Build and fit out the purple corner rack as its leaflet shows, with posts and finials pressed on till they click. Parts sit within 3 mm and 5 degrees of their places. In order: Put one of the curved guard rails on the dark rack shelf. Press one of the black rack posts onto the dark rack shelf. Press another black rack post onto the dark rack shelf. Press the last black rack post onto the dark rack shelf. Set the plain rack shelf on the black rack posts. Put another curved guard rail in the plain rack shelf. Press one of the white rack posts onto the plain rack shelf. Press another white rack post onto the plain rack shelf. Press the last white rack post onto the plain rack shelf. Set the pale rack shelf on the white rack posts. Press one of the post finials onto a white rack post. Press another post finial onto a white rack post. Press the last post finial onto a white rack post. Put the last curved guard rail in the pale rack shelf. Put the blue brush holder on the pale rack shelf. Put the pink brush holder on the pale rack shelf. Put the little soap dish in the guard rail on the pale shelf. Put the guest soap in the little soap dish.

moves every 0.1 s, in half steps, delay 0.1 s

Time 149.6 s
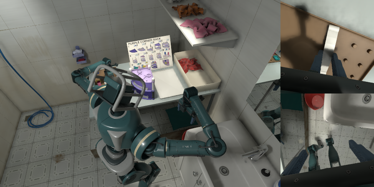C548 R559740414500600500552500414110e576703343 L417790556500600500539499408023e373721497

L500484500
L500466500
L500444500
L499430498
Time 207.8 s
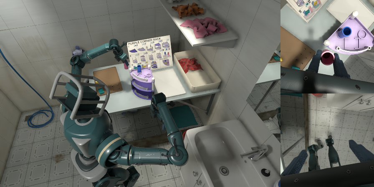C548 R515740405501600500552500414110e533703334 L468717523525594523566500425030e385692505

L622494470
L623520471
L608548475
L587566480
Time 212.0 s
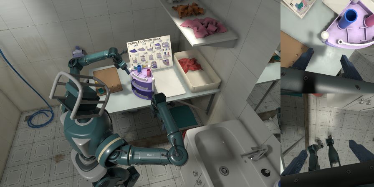C548 R515740405500600501552500414110e533703334 L454737520528594521559500419073e366704507

L394588508498506501500
L397588509500506500500
L399588508500506500500
L397588509
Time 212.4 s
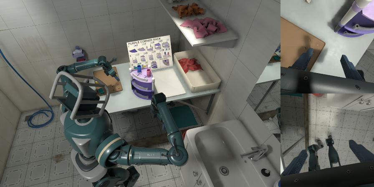C548 R515740405500600501552500414110e533703334 L432756522529594519555500416073e342715499

L400586509498504501500
L397588509498506501500
L400586509500506500500e429522428
L406580507500504500500e439522431
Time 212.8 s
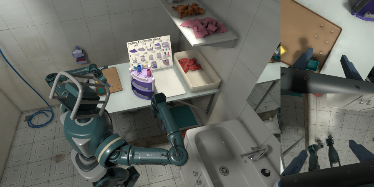C548 R515740405500600500552500414110e533703334 L413772524529594518552500415073e329719488

L420566507500504500500
L439552505
L462534503
L482514503
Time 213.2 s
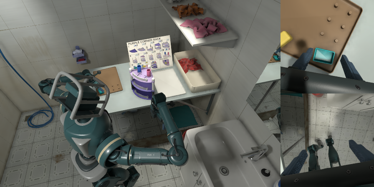C548 R515740405500600500552500414110e533703334 L397785525530594517550500413073e318722475

hold
L500500500
hold
L502504499500502500500
L502512499501504502500
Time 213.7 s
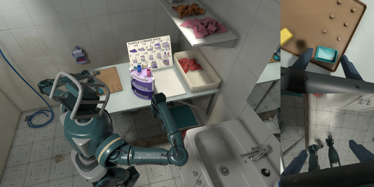C548 R515740405500600500552500414110e533703334 L396786525530594517550500413073e318722475

L501518502
L501518502
L500514500
L500510500
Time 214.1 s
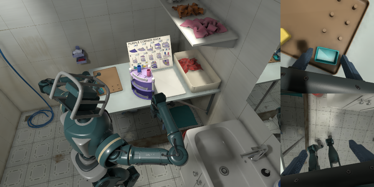C548 R515740405500600500552500414110e533703334 L396790525529594517548501412073e319722476

L500506500500500500460
L500502500500500500460
L500500500500500500460
L500500500500500500460
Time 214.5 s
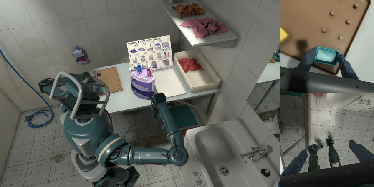C548 R515740405500600500552500414110e533703334 L396790525529594517548501412059e319722476

L500500500500500500490
L500500500500500500490
L502486499500500500490
L504464499
L523442498500496500500
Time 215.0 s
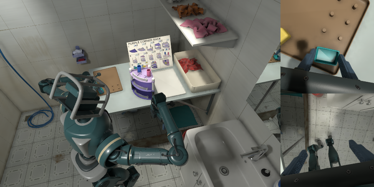C548 R515740405500600500552500414110e533703334 L397787525529594517548501412059e319722476

L551426495500492500500
L577418490500490500500
L593416488498488501500
L598416488498488501500
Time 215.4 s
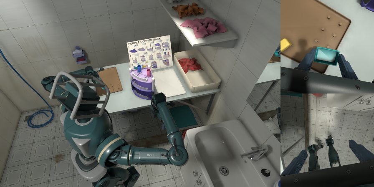C548 R515740405500600500552500414110e533703334 L409773524528594519554501416059e323721481

L600414488499488498500
L600416488499486498500
L600416488500486500500e600458561
L600416488500486500500
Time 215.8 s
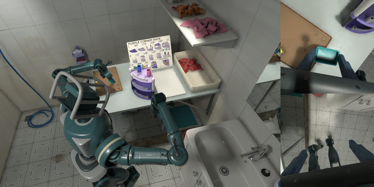C548 R515740405501600500552500414110e533703334 L433752521526594521563500422059e345714500

L602412487502486499500
L602416487500486500500
L600416488500488500500
L605430487500486500500
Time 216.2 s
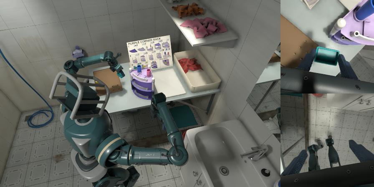C548 R515740405501600500552500414110e533703334 L452736518524594524570500428059e363705506

L614450486502484499500
L617482486502484499500e616462489
L613508489502486499500
L596520492502488499500
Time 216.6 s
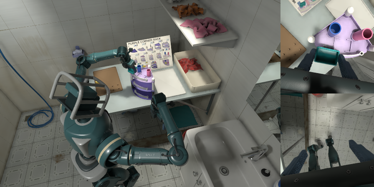C548 R515740405501600500552500414110e533703334 L476728515521594526578500437059e389695506

L565526494502490499500
L538520497
L517512500
L507506500499500498500
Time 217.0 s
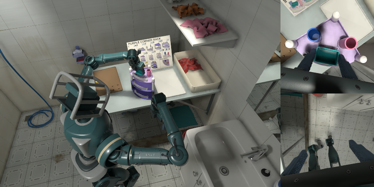C548 R515740405500600500552500414110e533703334 L489732514520594528581500442059e405695503

hold
hold
hold
L501504502
L502508503502500499500
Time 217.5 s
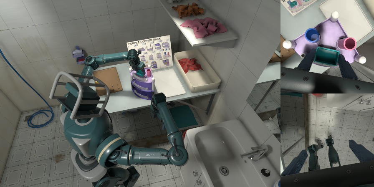C548 R515740405500600500552500414110e533703334 L489733514520594528581500442059e405695503

L505518504506498491500
L504526502509498481500
L501524502507500480500
L500516500505502486500
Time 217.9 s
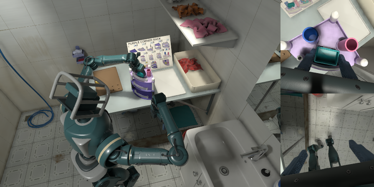C548 R515740405500600500552500414110e533703334 L490737514530590532581494442059e400698505

L500510500
L500506500
L496504498
L493504498
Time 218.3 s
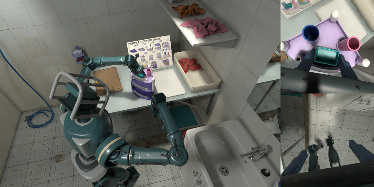C548 R515740405500600501551500414110e533703334 L490738514532589533581493441059e399699506

L494506499496500508500
L498510501492500516500
L503512500493500520500
L503510500495500516500
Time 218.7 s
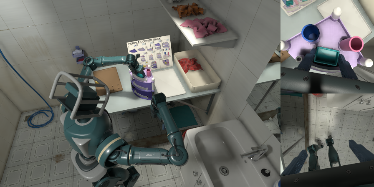C548 R515740405500600500552500414110e533703334 L490740514524593529581498442058e402699505

L503510500497500510500
L503510500
hold
hold
L503506500
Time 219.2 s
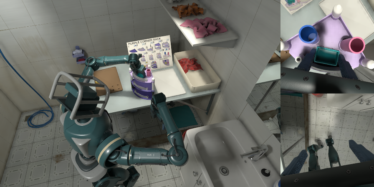C548 R515740405500600501552500414110e533703334 L490740514520594529581501442059e405698504

L501502502498500501511
hold
hold
L502498499
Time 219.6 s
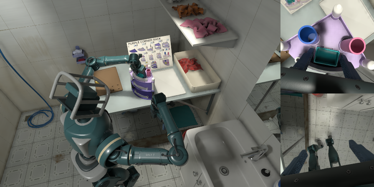C548 R515740405500600500552500414110e533703334 L490741515519594528581501442070e405699504

L500494497
L492474489
L478456477
L448462466499496498500
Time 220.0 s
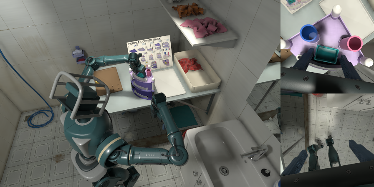C548 R515740405500600500552500414110e533703334 L488736512519594528581501442070e403696504

L417480469500494500491
L396498504500490500500
L385514540500486500500e393516514
L386536557498484501500e390528509
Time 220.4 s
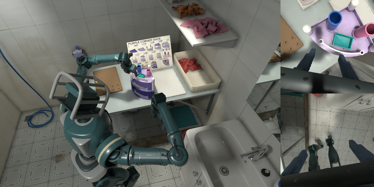C548 R515740405500600501552500414110e533703334 L468734512518594530585500448061e385697507

L391552558498486501500e395538503
L393564557498486501500
L398566553498486501500
L396566554500486500500
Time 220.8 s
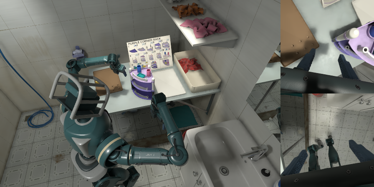C548 R515740405500600501552500414110e533703334 L448745523515594531590500456061e368704507

L397566556500486500500
L399566555500486500500
L396566554501486502500
L398564553501486502500
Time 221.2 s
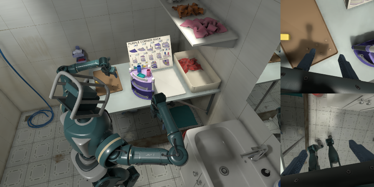C548 R515740405500600500552500414110e533703334 L423760536512594532594500466061e344715499

L396566554500486500500
L396566554500486500500
L396564554500486500500
L404560551500486500500e465512466
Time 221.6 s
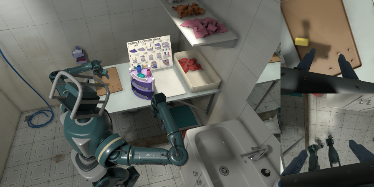C548 R515740405500600501552500414110e533703334 L401774548508594533597500476061e332719491

L413554547500486500500e475512473
L428544538500490500500e483510480
L449530525502494499500
L472516513503496500500
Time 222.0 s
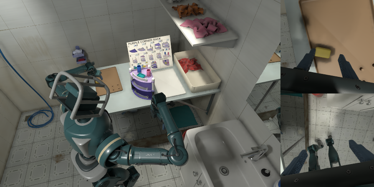C548 R515740405500600501552500414110e533703334 L385784556506594533599499483061e328721487

L491506504501498502500
hold
hold
L504504499
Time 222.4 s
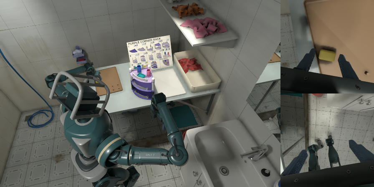C548 R515740405500600500552500414110e533703334 L384785556505594534599500484061e327721487

L506510498
L504514499
L502512499
L500510500
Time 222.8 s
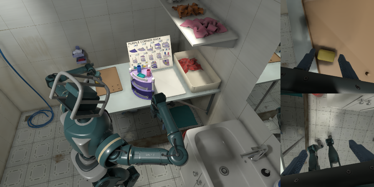C548 R515740405500600500552500414110e533703334 L385787556505594534599500484061e328720487

L500510500
L500510500
L500508500500500500460
L500504500500500500460
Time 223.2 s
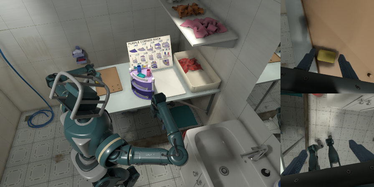C548 R515740405500600500552500414110e533703334 L385789556506594534599500484061e328720488

L500502500500500500460
L500500500500500500460
L500500500500500500490
L500500500500500500490
L500496500500500500490
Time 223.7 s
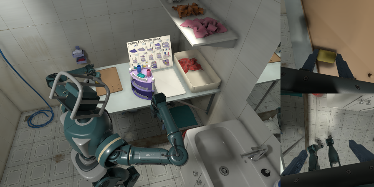C548 R515740405500600500552500414110e533703334 L385789556505594534599500484046e328720488

L502478499
L509458496500502500500
L531440487500504500500
L553428478500508500500
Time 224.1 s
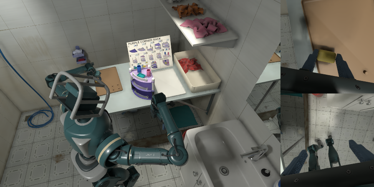C548 R515740405500600500552500414110e533703334 L388781555506594534598500483046e328720487

L575424470500510500500
L587424466498510501500
L593422464498512501500
L592424462500512500500
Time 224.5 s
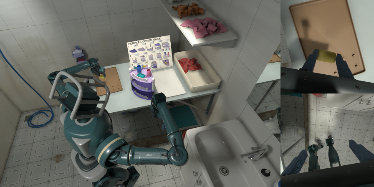C548 R515740405500600500552500414110e533703334 L405765548508594533597501475046e335718493

L592424462499512498500
L592422462500512500500
L594422463500512500500e569462536
L594422463500512500500
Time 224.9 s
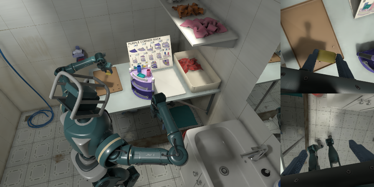C548 R515740405500600500552500414110e533703334 L425749540511594533594500467046e348712501

L592422462500512500500
L590426464500512500500
L592424462500512500500
L593430461500512500500e586450509
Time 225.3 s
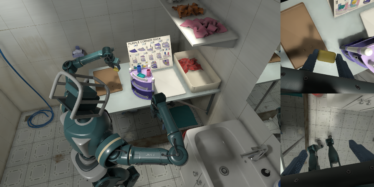C548 R515740405500600500552500414110e533703334 L444732532514594531591500459046e365703506

L601450458500512500500
L608474458500512500500
L614496456499514498500
L614508456500516497500
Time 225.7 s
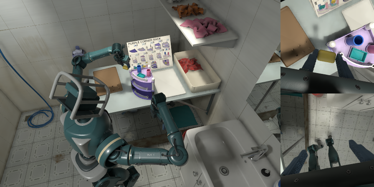C548 R515740405500600500552500414110e533703334 L467725523516594529587500450046e386695506

L605518457502514499500
L592524462502512499500
L567524473500508500500
L541520485499506498500
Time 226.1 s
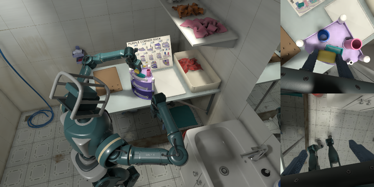C548 R515740405500600500552500414110e533703334 L486730515519594528582501443046e403695504

L521514492
L510508497
L504502499
hold
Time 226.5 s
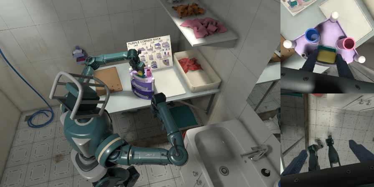C548 R515740405500600500552500414110e533703334 L489732514520594527581500442046e405696503

hold
L501504504501500502500
L503508508
L504512505
L501510502
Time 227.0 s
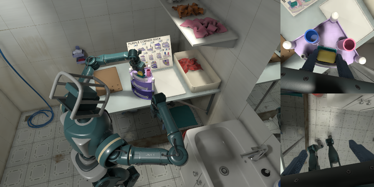C548 R515740405500600500552500414110e533703334 L490733515519594528581501442046e406697503

L500510500
L500510500
L500516500
L500522500
